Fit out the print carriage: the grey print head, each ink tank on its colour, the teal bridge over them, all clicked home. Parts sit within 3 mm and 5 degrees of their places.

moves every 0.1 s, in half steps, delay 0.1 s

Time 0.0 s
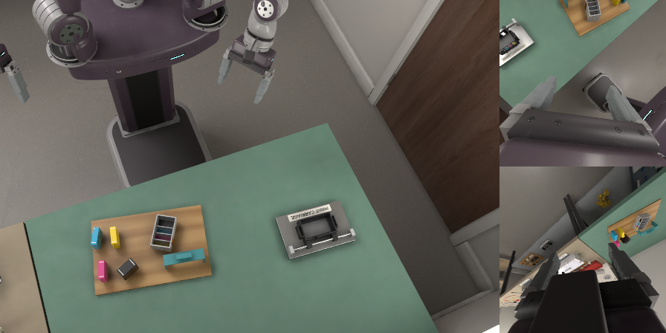C565 R378743398515590459598481494094e414647453 L518741411478590462413499549094e500647479

hold
B503499505
B510495517
R501500497 L501500497 B518491533
B527488548
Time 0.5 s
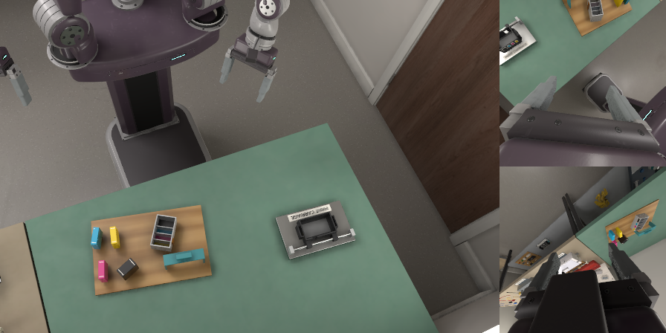C565 R381742394516590459598481498094e415647450 L521741412479590461411499546094e500647478

B534486559
B537484565
B538484568
B537484566
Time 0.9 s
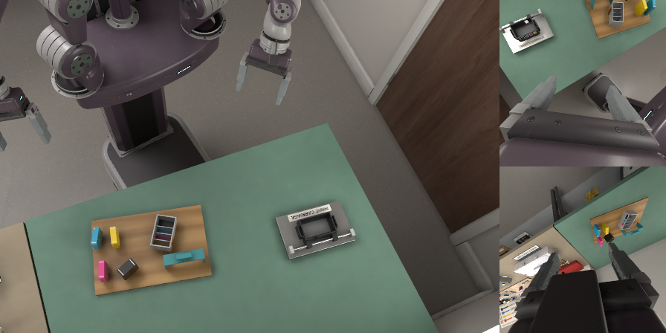C565 R399743366523590464597481515094e420647431 L533741409486590458404499529094e500647472

B533486558
B527488547
B519492533
B509496517
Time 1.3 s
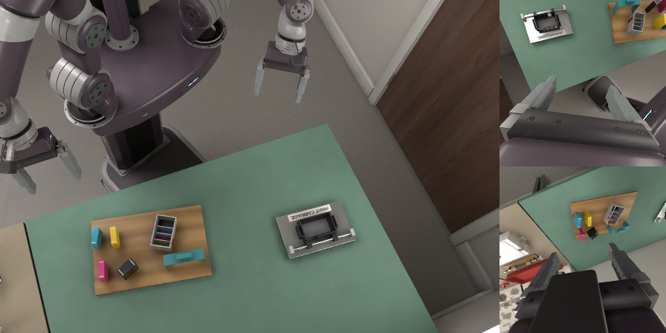C565 R419743345529590468593481531094e430647411 L544741410493590457401499513094e501647466

hold
hold
hold
hold
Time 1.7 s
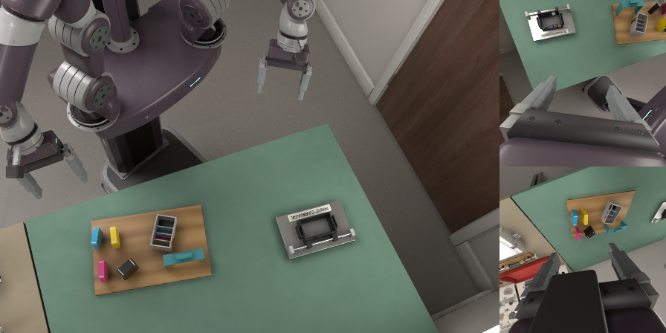C565 R420743345529590468593481533094e432647408 L544741411494590456401499511094e501647465

hold
hold
hold
hold
